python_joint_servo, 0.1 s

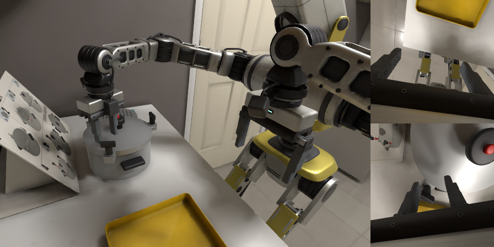R joints 100 34 -97 71 -81 91 -81, 546 -214 170, 0 0 -100, -88 -47 0, 45. L joints 105 42 -77 123 -68 103 -95, 320 130 254, 0 0 -100, 0 -100 0, 110. Torso joints 323. Base. Camera 638 318 501, -49 -72 -49, -85 52 7
right.servo_j([1.747, 0.589, -1.699, 1.241, -1.420, 1.593, -1.412])
right.gripper.move(0.045)
left.servo_j([1.836, 0.731, -1.347, 2.143, -1.181, 1.791, -1.664])
left.gripper.move(0.110)
torso.move(0.323)
base.move(0.000, 0.000, 0.000)

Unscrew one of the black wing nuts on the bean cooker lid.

right.servo_j([1.745, 0.542, -1.691, 1.264, -1.417, 1.590, -1.377])
left.servo_j([1.836, 0.731, -1.346, 2.144, -1.180, 1.791, -1.662])
